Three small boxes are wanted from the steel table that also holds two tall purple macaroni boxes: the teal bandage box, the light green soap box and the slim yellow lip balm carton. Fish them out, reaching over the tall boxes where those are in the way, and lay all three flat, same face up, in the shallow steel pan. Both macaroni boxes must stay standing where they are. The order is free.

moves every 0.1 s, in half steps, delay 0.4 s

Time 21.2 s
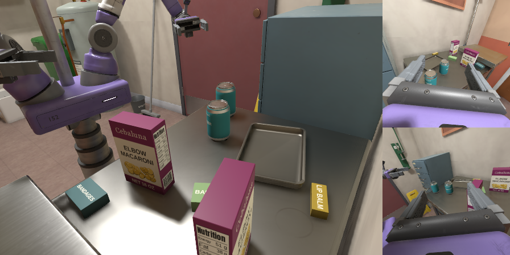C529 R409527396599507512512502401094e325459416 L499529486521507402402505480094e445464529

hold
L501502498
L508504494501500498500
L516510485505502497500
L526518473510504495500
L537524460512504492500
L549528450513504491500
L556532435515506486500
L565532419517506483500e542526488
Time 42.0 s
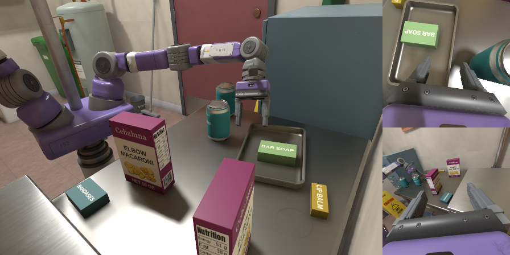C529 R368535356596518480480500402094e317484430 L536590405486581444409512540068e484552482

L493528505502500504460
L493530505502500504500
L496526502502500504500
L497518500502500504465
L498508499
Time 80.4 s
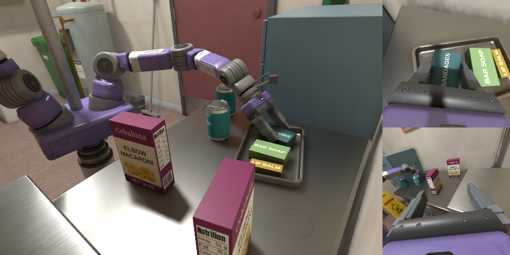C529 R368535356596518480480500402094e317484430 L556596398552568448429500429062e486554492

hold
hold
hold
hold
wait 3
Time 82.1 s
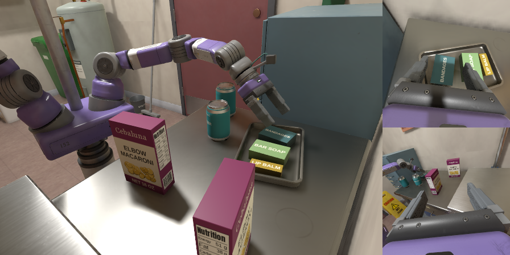C529 R368535356596518480480500402094e317484430 L552578401552568448429500429081e486542498

L492482506
L499496502
hold
L500500500
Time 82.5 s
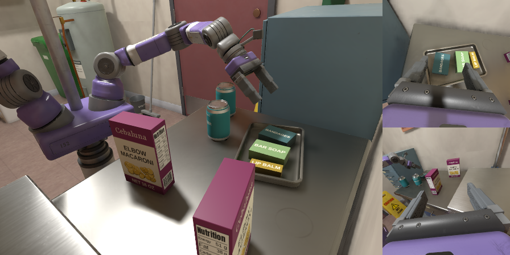C529 R368535356596518480480500402094e317484430 L545565406552568449429500429081e484534504

hold
hold
hold
hold
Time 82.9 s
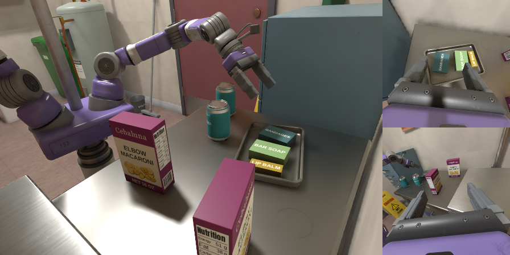C529 R368535356596518480480500402094e317484430 L544564406552568448429500429081e484534504

hold
hold
hold
hold
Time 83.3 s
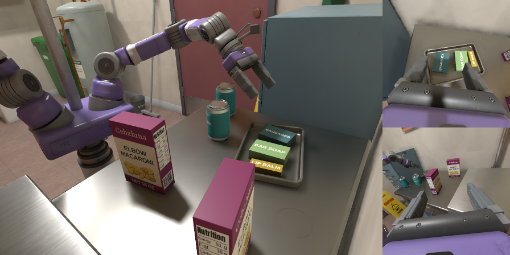C529 R368535356596518480480500402094e317484430 L544563406552568448429500429081e484534504

hold
hold
hold
hold
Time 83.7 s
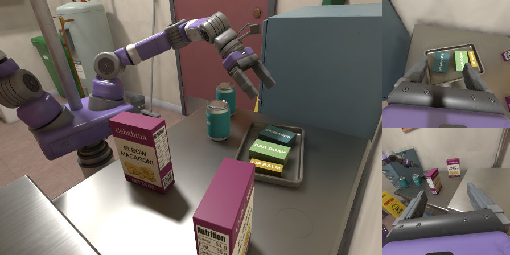C529 R368535356596518480480500402094e317484430 L544563406552568448429500429081e484534504

done
